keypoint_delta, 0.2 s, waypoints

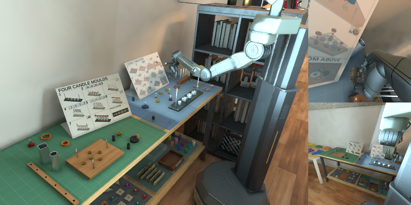R 197 760 1934, 17 98 4, -20 -1 98, 5, tips 22 38 129, 24 70 131, 8 53 78, -13 51 69. Base. Camera 821, 1 47 88, 100 -3 0

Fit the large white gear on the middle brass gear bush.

R489495455501500506500501496t501506497i501493496m500501498r500500499 B500500499
